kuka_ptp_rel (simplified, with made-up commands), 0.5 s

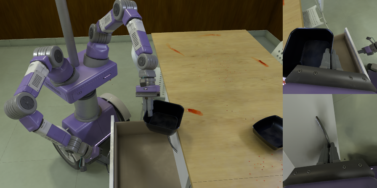R joints 56 75 22 99 103 8 65, 452 -230 462, 47 46 -75, -53 -53 -66, 8. L joints -23 49 -6 81 14 23 110, 610 -84 823, 42 -47 -78, -90 -35 -27, 7. Torso joints 41. Camera 1024 -623 1512, -49 58 -65, 76 64 0

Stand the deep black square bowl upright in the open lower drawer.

R: PTP_REL {A1 0.04, A2 0.00, A3 0.04, A4 0.01, A5 -0.06, A6 -0.03, A7 0.03}
R: GRIP(0.3)
L: PTP_REL {A1 -1.27, A2 13.37, A3 3.23, A4 -4.87, A5 1.31, A6 -7.34, A7 -2.45}
L: GRIP(0.2)
